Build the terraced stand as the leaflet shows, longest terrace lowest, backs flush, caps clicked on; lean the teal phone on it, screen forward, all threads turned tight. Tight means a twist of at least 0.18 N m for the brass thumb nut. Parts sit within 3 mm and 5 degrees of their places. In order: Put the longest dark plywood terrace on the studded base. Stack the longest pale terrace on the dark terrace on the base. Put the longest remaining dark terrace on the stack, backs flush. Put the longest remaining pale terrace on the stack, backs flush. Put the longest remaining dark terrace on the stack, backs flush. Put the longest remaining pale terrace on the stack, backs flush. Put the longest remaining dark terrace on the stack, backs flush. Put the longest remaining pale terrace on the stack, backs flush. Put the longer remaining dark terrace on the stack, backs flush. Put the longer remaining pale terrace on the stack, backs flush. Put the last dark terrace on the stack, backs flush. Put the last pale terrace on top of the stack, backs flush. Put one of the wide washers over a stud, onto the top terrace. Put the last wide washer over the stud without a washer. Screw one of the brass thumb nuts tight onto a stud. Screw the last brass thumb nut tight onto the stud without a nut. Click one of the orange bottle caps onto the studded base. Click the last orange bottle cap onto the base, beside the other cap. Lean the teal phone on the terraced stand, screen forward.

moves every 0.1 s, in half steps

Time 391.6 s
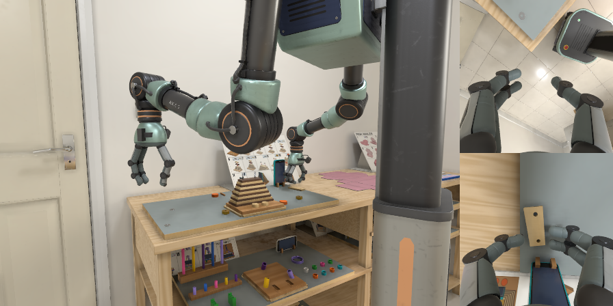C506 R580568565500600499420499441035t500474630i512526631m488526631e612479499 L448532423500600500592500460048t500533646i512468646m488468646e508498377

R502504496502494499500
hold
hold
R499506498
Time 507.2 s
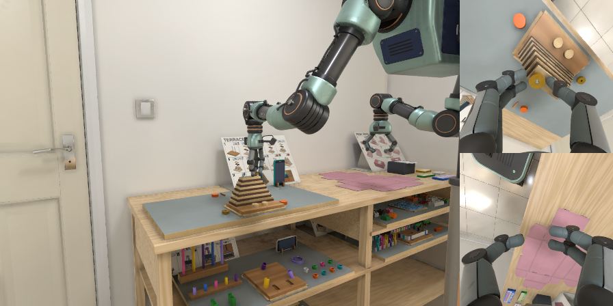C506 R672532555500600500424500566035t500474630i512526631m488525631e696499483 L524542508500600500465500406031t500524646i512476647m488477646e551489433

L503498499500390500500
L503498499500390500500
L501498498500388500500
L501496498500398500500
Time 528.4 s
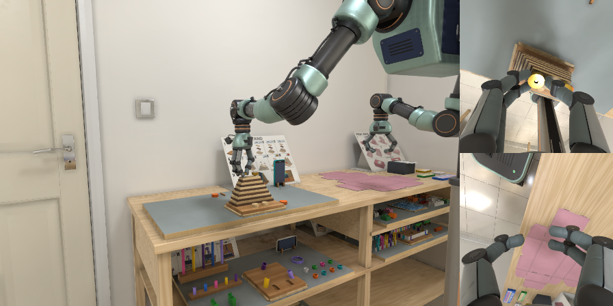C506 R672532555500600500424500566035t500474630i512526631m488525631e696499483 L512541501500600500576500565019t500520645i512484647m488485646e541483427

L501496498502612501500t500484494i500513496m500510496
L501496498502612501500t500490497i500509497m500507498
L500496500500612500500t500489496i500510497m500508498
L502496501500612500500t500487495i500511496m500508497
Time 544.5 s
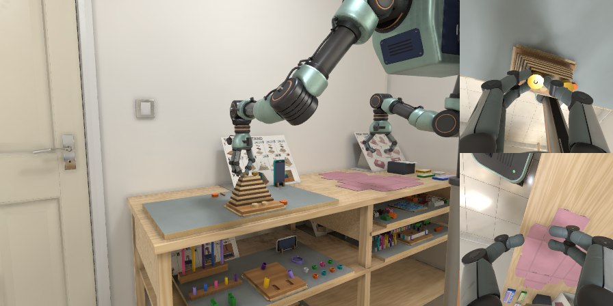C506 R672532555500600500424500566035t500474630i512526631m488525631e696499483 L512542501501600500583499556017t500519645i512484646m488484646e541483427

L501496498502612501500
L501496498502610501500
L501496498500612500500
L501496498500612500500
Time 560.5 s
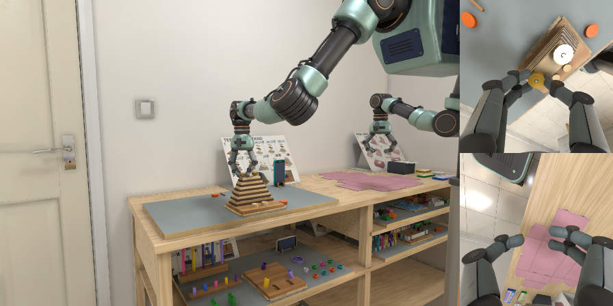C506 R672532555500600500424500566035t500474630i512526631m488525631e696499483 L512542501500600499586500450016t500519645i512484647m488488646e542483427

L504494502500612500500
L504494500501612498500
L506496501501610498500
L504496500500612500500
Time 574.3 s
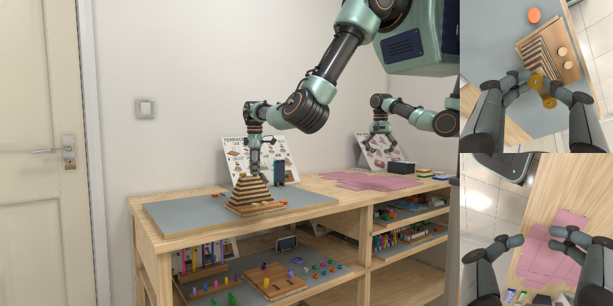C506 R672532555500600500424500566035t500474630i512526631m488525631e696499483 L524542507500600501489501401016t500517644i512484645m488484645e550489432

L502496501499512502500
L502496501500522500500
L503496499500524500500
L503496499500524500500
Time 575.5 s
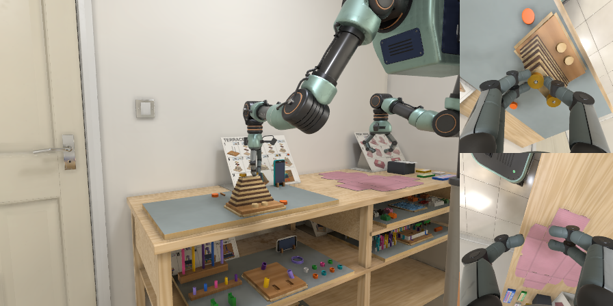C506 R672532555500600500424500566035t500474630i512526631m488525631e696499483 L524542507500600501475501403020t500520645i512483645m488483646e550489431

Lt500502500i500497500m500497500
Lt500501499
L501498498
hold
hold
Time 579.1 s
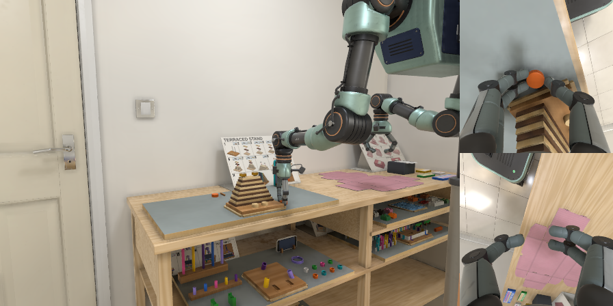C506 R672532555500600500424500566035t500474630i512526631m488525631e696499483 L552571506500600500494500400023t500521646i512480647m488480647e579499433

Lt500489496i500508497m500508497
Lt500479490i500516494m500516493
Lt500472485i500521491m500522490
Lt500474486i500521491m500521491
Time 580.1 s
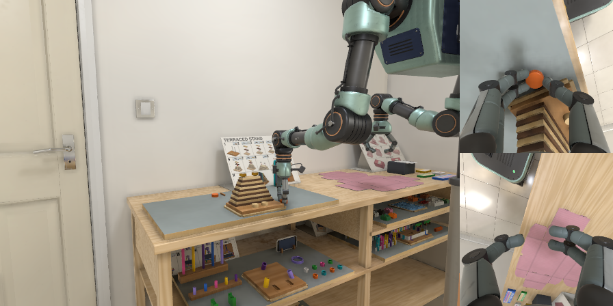C506 R672532555500600500424500566035t500474630i512526631m488525631e696499483 L552569506500600500493500400019t500518644i512481646m488482646e579499432

L494444495500542500500
L490432489500562500500
L478430481500574500500
L467440471500574500500
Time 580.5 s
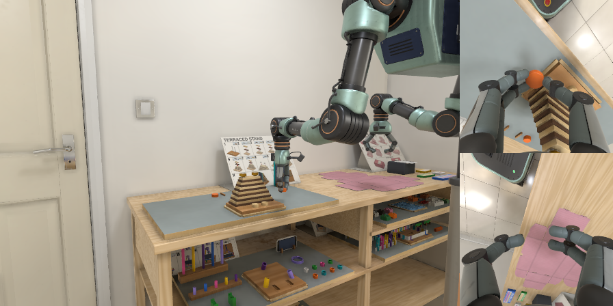C506 R672532555500600500424500566035t500474630i512526631m488525631e696499483 L549556504500600500454500411019t500518644i512481646m488482646e574498428

L454454463500576500500
L446468455498576499500
L443488453498576499500
L445508456500574500500
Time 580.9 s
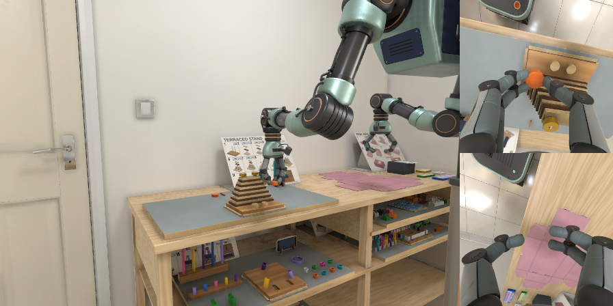C506 R672532555500600500424500566035t500474630i512526631m488525631e696499483 L538550496500600500414500449019t500518644i512481646m488482646e559492419

L455532463500576500500
L470552475500574500500
L484552486500568500500
L496544494500558500500
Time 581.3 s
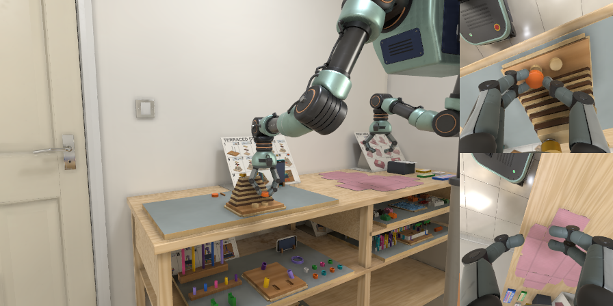C506 R672532555500600500424500566035t500474630i512526631m488525631e696499484 L531559490501600499400501501019t500518644i512481646m488482646e555490416

L501522498500534500500
hold
hold
hold
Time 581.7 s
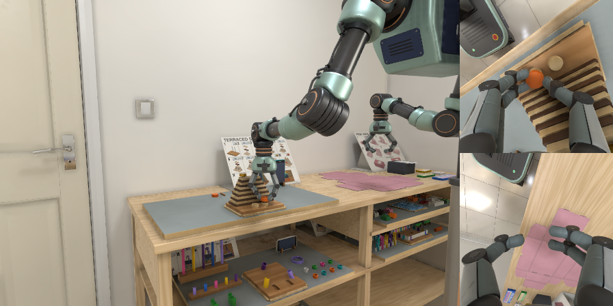C506 R672532555500600500424500566035t500474630i512526631m488525631e696499484 L530562490501600499401501516019t500518644i512481646m488482646e556490416

hold
L503500499502500501500t500475489i500524490
L504504500
L504506500502500501500
L503506499
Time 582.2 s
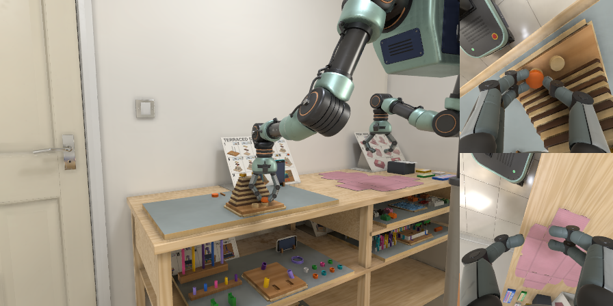C506 R672532555500600500424500566035t500474630i512526631m488525631e696499483 L531563490500600500401500516019t500518645i512481646m488482646e557491416

L501508498
L501508498
L501506498
L501506498
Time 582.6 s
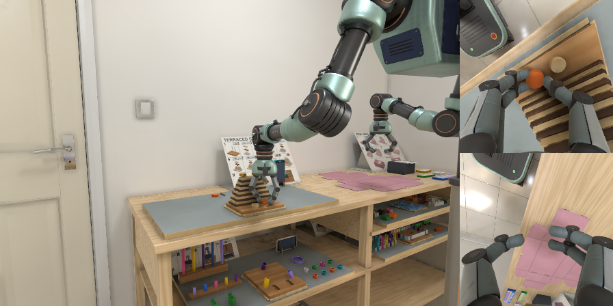C506 R672532555500600500424500566035t500474630i512526631m488525631e696499483 L531565490500600500401500516019t500518645i512481646m488482646e557491416

hold
hold
hold
L503502499t500472486i500525489m500522491
L503508499t500472485i500525488
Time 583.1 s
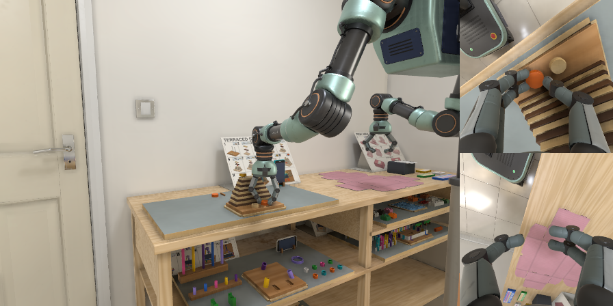C506 R672532555500600500424500566035t500474630i512526631m488525631e696499483 L531566490500600500401500516019t500518645i512481646m488482646e558491417

L503510499
L503512499499502502500i500525489m500522491
L503512499
hold
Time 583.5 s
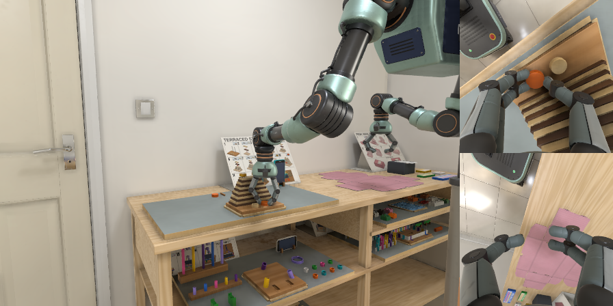C506 R672532554500600500424500566035t500474630i512526631m488525631e696499484 L531567490499600500401499517019t500518645i512482646m488483646e559492418

hold
L501508498t500485494i500513495m500511496
L501506498t500500501i500501500m500501500
L503502499t500501500i500499500m500499500
L503500499
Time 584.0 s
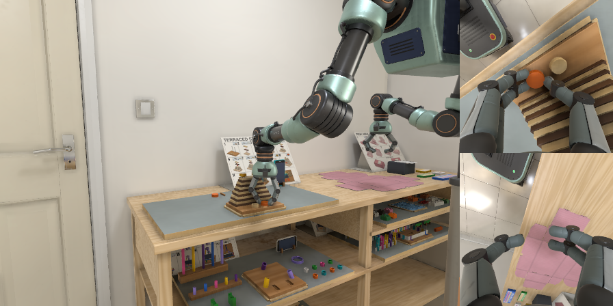C506 R672532555500600500424500566035t500474630i512526631m488525631e696499484 L531567490499600500401499517022t500520645i512480646m488482646e558492417

L501500498t500501500i500499500m500499500
Lt500502500i500497500m500497500
Lt500504500i500496500m500495500
Lt500504500i500496500
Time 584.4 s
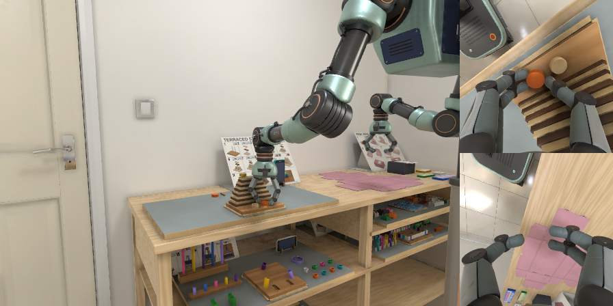C506 R672532555500600500424500566035t500474630i512526631m488525631e696499484 L531567490499600500401499517027t500522645i512478646m488479646e558492417

Lt500504500i500496500
Lm500498500
hold
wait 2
L501478498500484500500
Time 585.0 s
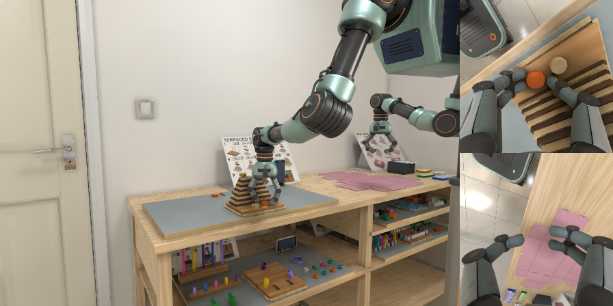C506 R672532555500600500424500566035t500474630i512526631m488525631e696499484 L531566490499600500401499516033t500526645i512475646m488476646e558492417

L500454500500468500500
L495438502500452500500i500501501
L490434502501440498500m500499501
L483434503501432498500
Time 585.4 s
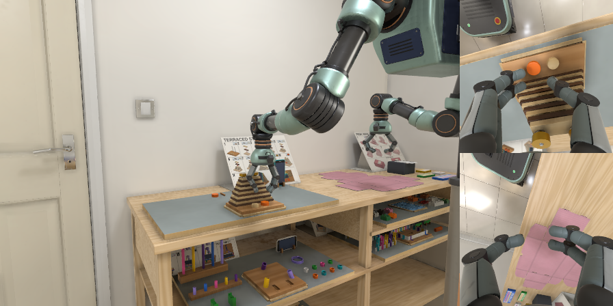C506 R672532555500600500424500566035t500474630i512526631m488525631e696499484 L529554491500600500402500478034t500526645i512475647m488475646e552488415

L476436504500430500500m500499501
L466440506500430500500i500499500
L459448507500432500500i500499500
L451452510500430500500
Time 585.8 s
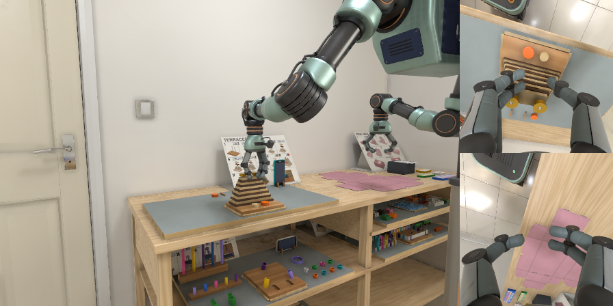C506 R672532555500600500424500566035t500474630i512526631m488525631e696499484 L521542492500600500426500433034t500526645i512474647m488475647e542481415

L448458511500430500500
L445464514500430500500
L441468512500430500500
L437474512502430501500
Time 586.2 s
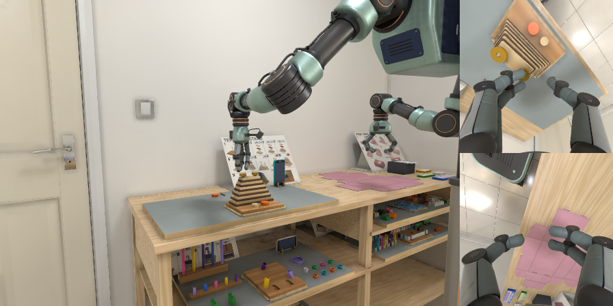C506 R672532555500600500424500566035t500474630i512526631m488525631e696499483 L508535495500600500469500405035t500526645i512474647m488475647e535476419

L439482513502432501500
L438486515500430500500
L439490513500430500500
L439492513500430500500
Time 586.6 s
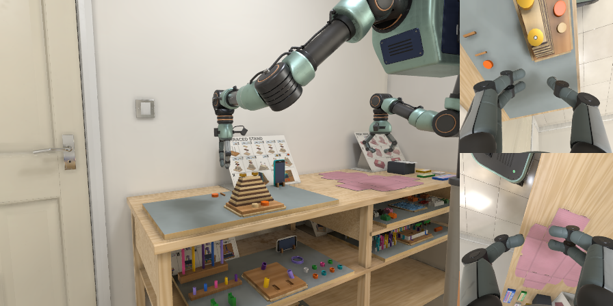C506 R672532555500600500424500566035t500474630i512526631m488525631e696499483 L494533498501600500520500402035t500526645i512474647m488475647e531473426

L446494512499436502500
L468496507501462503500
L490498502501486503500
hold
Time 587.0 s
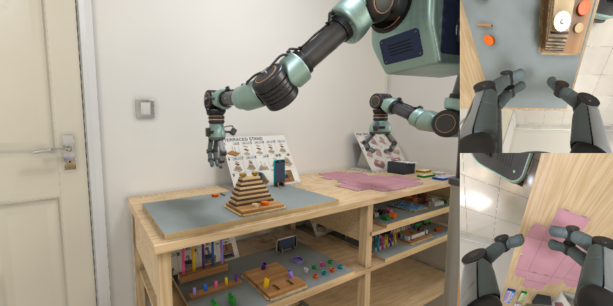C506 R672532555500600500424500566035t500474630i512526631m488525631e696499483 L488533500500600500543500410035t500526645i512474647m488475647e530473432

L504496497
L504496497
hold
B500503495
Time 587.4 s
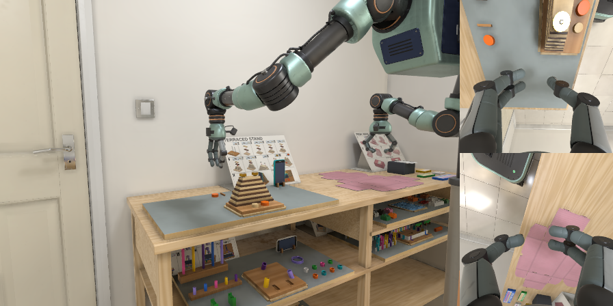C506 R672532555500600500425500566035t500474630i512526631m488525631e696499483 L488532500500600500543500410035t500526645i512474647m488475647e530473432

B501513482
B502526465
B504538449
B505544440
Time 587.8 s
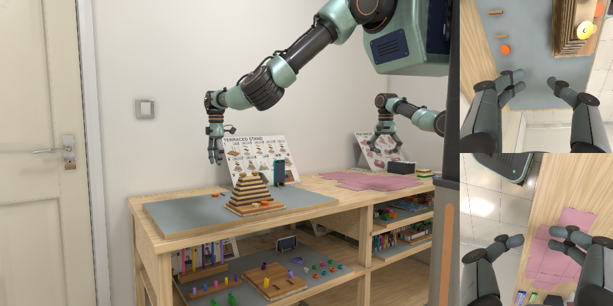C506 R675532549500600500433500574035t500474630i512526631m488525631e691499477 L486532516499600500532500405035t500526645i512474647m488475647e521473441

B505547437
B505543441
B504535451
B502522468
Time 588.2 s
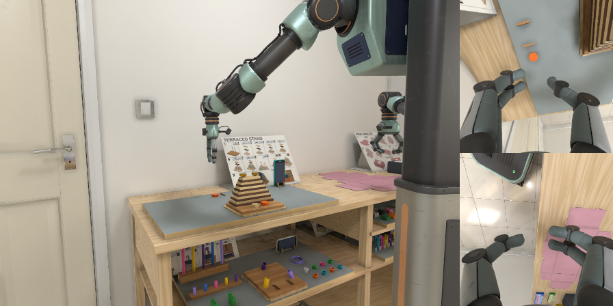C506 R674532541500600500445500584035t500474630i512526631m488525631e680499466 L482533538500600500517500401035t500526645i512474647m488475647e506473460

hold
hold
hold
hold
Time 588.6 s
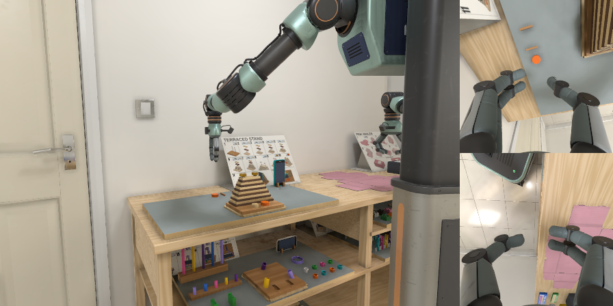C506 R676532540500600500446500584035t500474630i512526631m488525631e679499465 L485532539499600500515500401035t500526645i512474647m488475647e505473462

hold
hold
hold
hold
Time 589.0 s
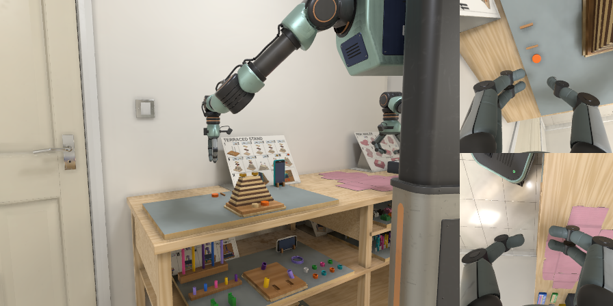C506 R675532540500600500446500584035t500474630i512526631m488525631e678499465 L483533540500600500516500401035t500526645i512474647m488475647e505473462

hold
L505520497
L503552496
L503580496
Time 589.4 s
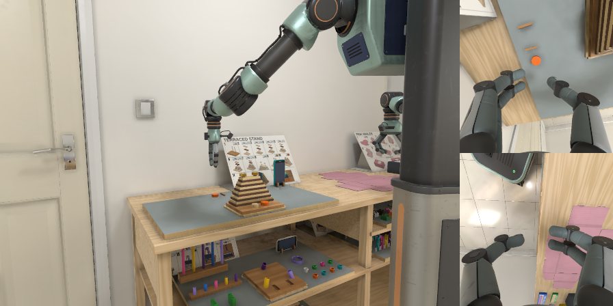C506 R675532540500600500446500584035t500474630i512526631m488525631e679499465 L484540539500600500516500401035t500526645i512474647m488475647e507475463

L500594498
L502598498
L505592497
L505570497
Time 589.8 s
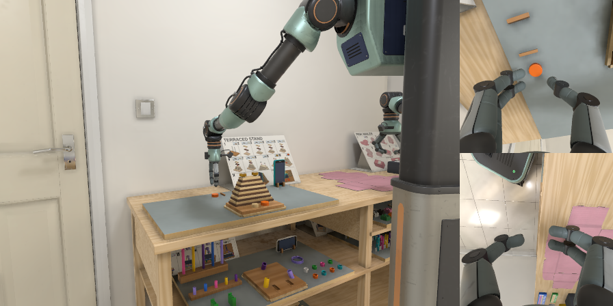C506 R675532540500600500446500584035t500474630i512526631m488525631e678499465 L484561539500600500516500401035t500526645i512474647m488475647e515480468

L503546496
L500522498
hold
L500498498
hold
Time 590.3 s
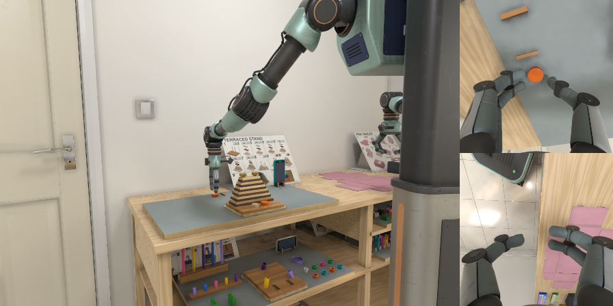C506 R675532540500600500446500584035t500474630i512526631m488525631e678499465 L484565539500600500516500401035t500526645i512474647m488475647e517481471

hold
L502502498
L500508498
L500514500
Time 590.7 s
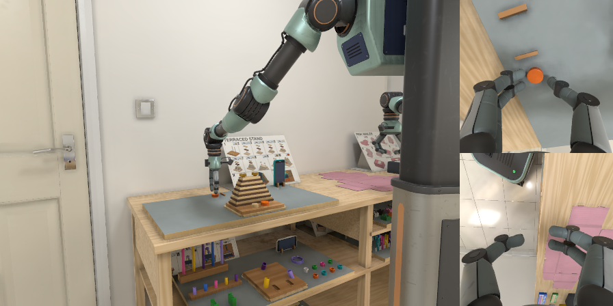C506 R675532540500600500446500584035t500474630i512526631m488525631e678499465 L484567539500600500516500401035t500526645i512474647m488475647e518481471

L500518500
L502518498
L503512496
L502504498
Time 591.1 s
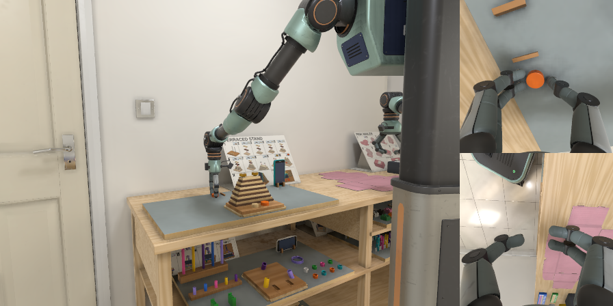C506 R675532540500600500446500584035t500474630i512526631m488525631e678499465 L484571539500600500516500401035t500526645i512474647m488475647e519481474

hold
L502498498
Lt500497501i500504500m500505500
Lt500496501i500505500
Lt500496500i500505500m500506500
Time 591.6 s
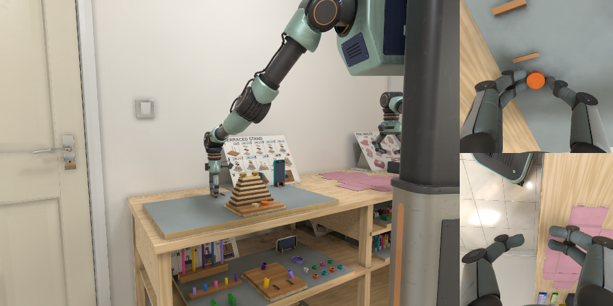C506 R675532540500600500446500584035t500474630i512526631m488525631e678499465 L484571539500600500516500401030t500524646i512477647m488478647e519481474

Lt500495500i500505500m500506500
Lt500495500i500505500m500506500
Lt500500499i500505500m500501500
Lt500494498i500504499m500505498
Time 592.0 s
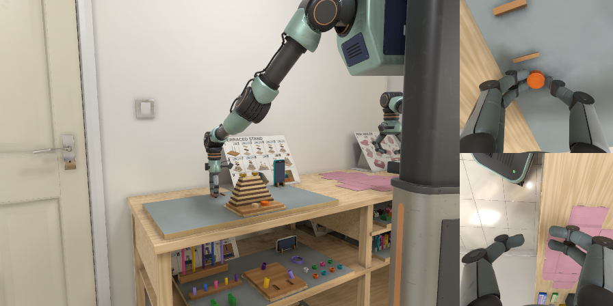C506 R675532540500600500446500584035t500474630i512526631m488525631e678499465 L484571539500600500516500401024t500522646i512481647m488481648e519481474

Lt500483493i500511495m500514494
Lt500474488i500518492m500520491
Lt500479491i500514494m500516494
Lt500480492i500513495
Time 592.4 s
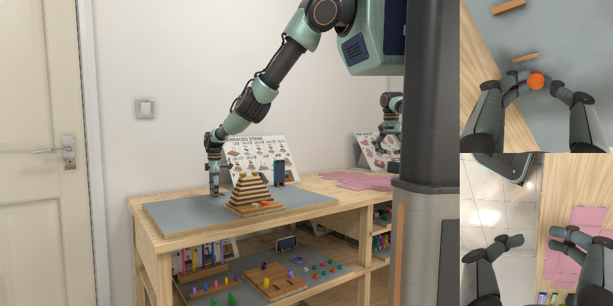C506 R675532540500600500446500584035t500474630i512526631m488525631e678499465 L484571539500600500516500401020t500520645i512483646m488482646e519481474

Lm500516494
Li500514495
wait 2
L502480498500494500500
L502458498500484500500
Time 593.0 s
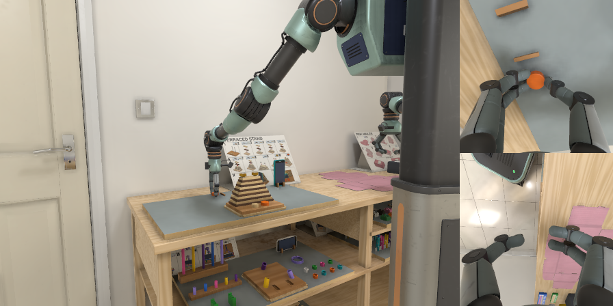C506 R675532540500600500446500584035t500474630i512526631m488525631e678499465 L484568539500600500519500402020t500520645i512483646m488482646e519481474

L500432498500464500500
L505414495500448500500
L517400493500438500500t500478491i500515494m500518493
L536400488500438498500t500476489i500517493m500520492
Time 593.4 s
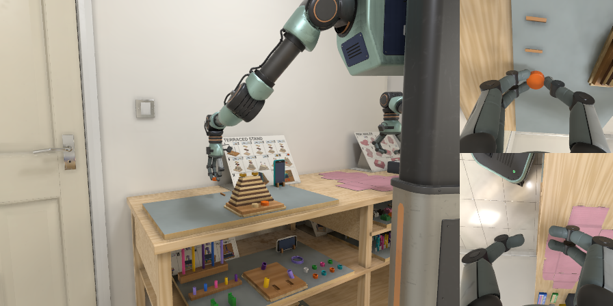C506 R675532540500600500446500584035t500474630i512526631m488525631e678499465 L486550538499600500554501416020t500519645i512483646m488482646e513480465

L561416483500438498500t500473487i500519492m500522491
L585436477498438500500i500520492
L602460472498438500500
L606476468500438498500
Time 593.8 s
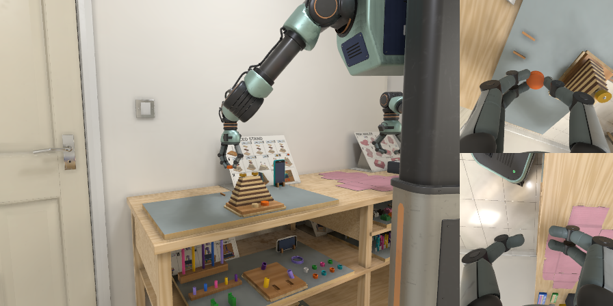C506 R675532540500600500446500584035t500474630i512526631m488525631e678499465 L504539534499600500585501448020t500519645i512483646m488482646e510480455

L602486457500438498500
L592488442500438498500
R500498498 L571490422500438498500
L549490407500438498500
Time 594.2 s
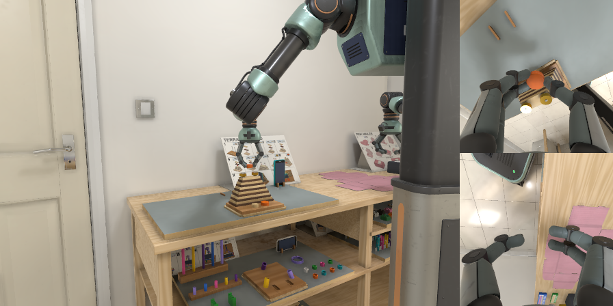C506 R675532540500600500446500584035t500474630i512526631m488525631e678499465 L521537520499600501600501491020t500519645i512483646m488482646e512482443

L524490402498442498500
L505492406498446498500
L497498417500452500500
L498506433500462500500
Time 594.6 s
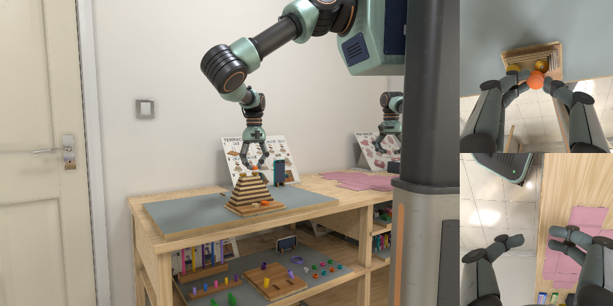C506 R675532540500600500446500584035t500474630i512526631m488525631e678499465 L523536501499600501596501528020t500519645i512483646m488482646e496461430

L497510441498466498500
L497512443498466498500
L498530447500460498500
L500556449500454498500
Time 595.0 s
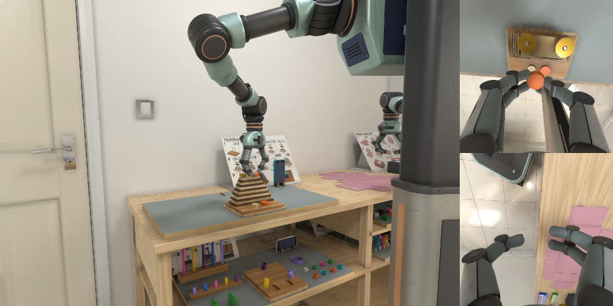C506 R675532541500600500446500584035t500474630i512526631m488525631e678499465 L522542490500600500585500553020t500519645i512483646m488482646e487441432

L499572457500450500500
L498572473500450500500
L502572486500450500500
L503560496500454502500
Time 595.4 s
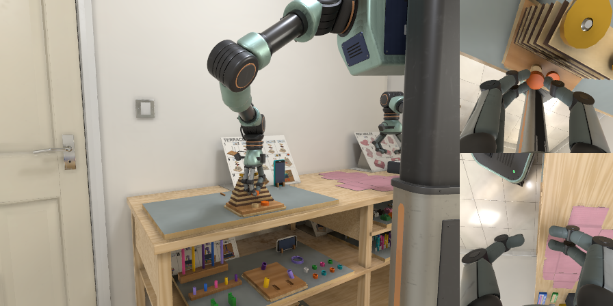C506 R675532540500600500446500584035t500474630i512526631m488525631e678499465 L522557485501600500560499580020t500519645i512483646m488482646e502462416

L504546501500456502500
L502524500500472500500
L500506498500490500500
hold
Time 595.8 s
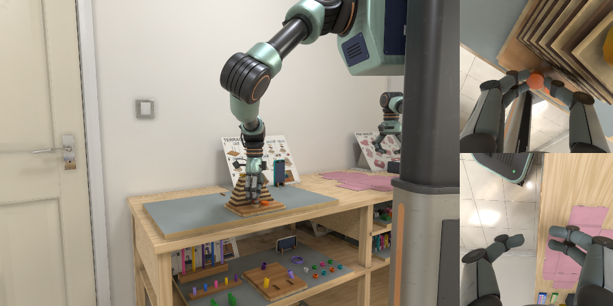C506 R675532540500600500446500584035t500474630i512526631m488525631e678499465 L522562485501600500546500589020t500519645i512483646m488482646e509470414

hold
L502498498
L502502498500500502500
L502504500
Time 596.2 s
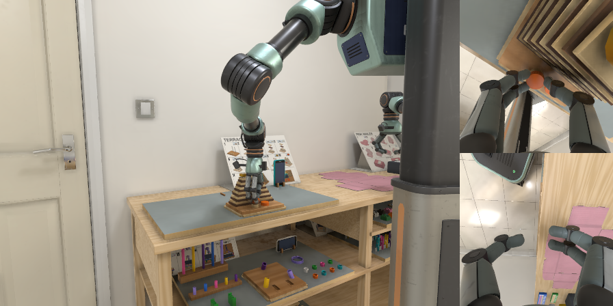C506 R675532540500600500446500584035t500474630i512526631m488525631e678499465 L522563485500600500546500589020t500519645i512483646m488482646e510471414

L500506500502500502500
L500506498
L501508496
L502508498
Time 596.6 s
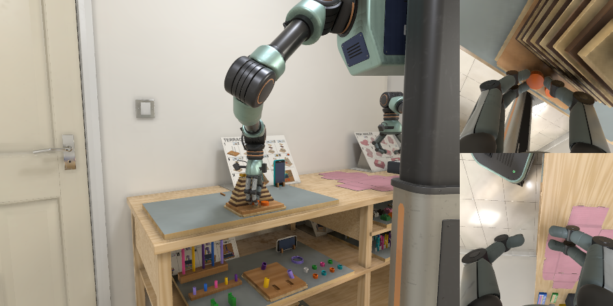C506 R675532540500600500446500584035t500474630i512526631m488525631e678499465 L522564485499600500546500589020t500519645i512483646m488482646e512472414

L502508498
L502506498
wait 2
L500498498
hold
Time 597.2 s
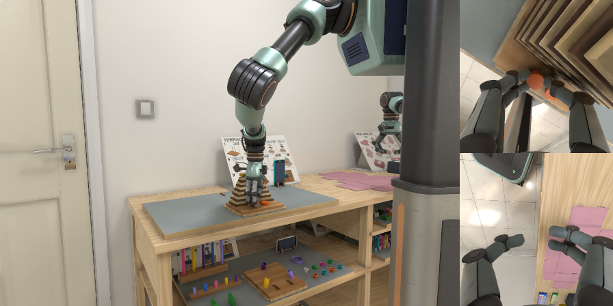C506 R675532540500600500446500584035t500474630i512526631m488525631e678499465 L522566485499600500546500589020t500519645i512483646m488482646e513474414

Lt500473487i500520491m500524490
L502502498t500471485i500522490m500525489
L502506498
L502510498500498498500
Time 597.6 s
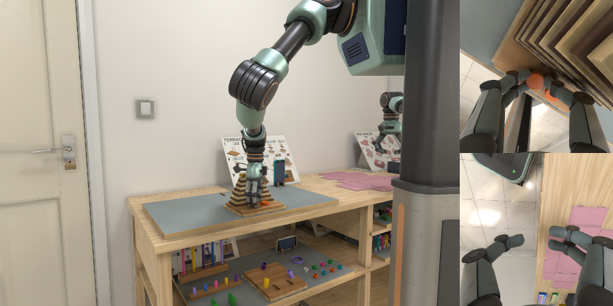C506 R675532540500600500446500584035t500474630i512526631m488525631e678499465 L522567486499600500546500589019t500519645i512483646m488482646e514474414

L502512498
hold
L503512496
hold
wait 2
